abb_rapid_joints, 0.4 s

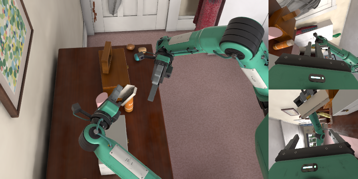R joints 146 -4 143 114 94 112 -58, 545 -257 1403, 34 94 -5, 7 -8 -99, 110. L joints 84 -14 -42 33 -56 78 -7, 673 -255 1410, -38 -92 -9, -46 11 88, 15. Torso joints 787. Camera 645 340 2246, -3 -58 -81, -100 4 1
T_ROB_R: MoveAbsJ [146.2,-3.8,143.1,114.5,93.8,111.7,-58.0], vmax, fine, tool0;
T_ROB_R: g_MoveTo 110.0;
T_ROB_L: MoveAbsJ [84.1,-14.3,-42.1,33.4,-56.2,78.5,-7.4], vmax, fine, tool0;
T_ROB_L: g_MoveTo 14.8;
Set_torso [787.2];

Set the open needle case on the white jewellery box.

T_ROB_R: MoveAbsJ [150.6,-0.3,134.7,116.1,79.1,110.3,-60.9], vmax, fine, tool0;
T_ROB_L: MoveAbsJ [82.7,-12.8,-41.3,37.7,-59.9,76.2,-33.4], vmax, fine, tool0;
T_ROB_L: g_MoveTo 0.0;
